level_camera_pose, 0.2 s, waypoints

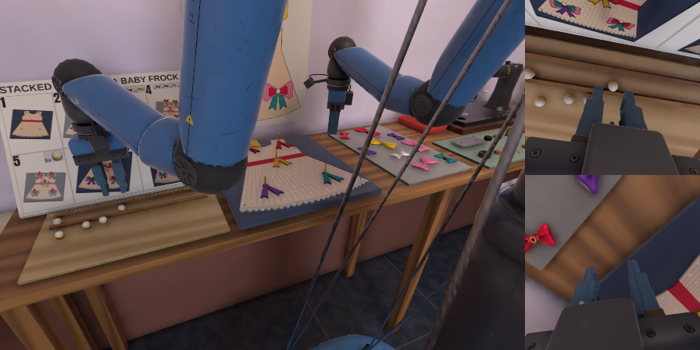R 220 320 850, 0 100 0, -23 0 -97, 37. L -325 328 520, 1 100 0, 93 -1 36, 24. Base. Camera 389, 0 50 87, 100 1 0
R555580462500600500477500403037 L419582380501600500593499536024 B500500500

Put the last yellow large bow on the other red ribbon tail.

R568581464500600500466500406040
